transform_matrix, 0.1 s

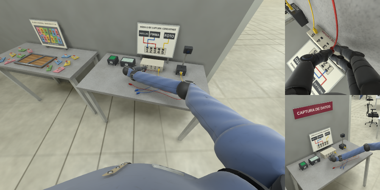R 1049 29 73, 71 -55 -43, 16 73 -67, 0, tips 0 -11 176, 15 12 179, -15 2 176. Base. Camera 136 1 740, 64 3 -77, 5 -100 0
matrix: -0.685 0.157 0.712 1.049 -0.406 0.729 -0.551 0.029 -0.605 -0.667 -0.435 0.073; gripper: 0.000; thumb: 0.000 -0.011 0.176; index: 0.015 0.012 0.179; middle: -0.015 0.002 0.176
base: 0.000 0.000 0.000

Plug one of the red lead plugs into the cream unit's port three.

matrix: -0.743 0.114 0.660 1.058 -0.463 0.625 -0.629 0.030 -0.484 -0.772 -0.411 0.066; thumb: 0.000 -0.003 0.173; index: 0.015 0.001 0.175; middle: -0.015 0.000 0.175
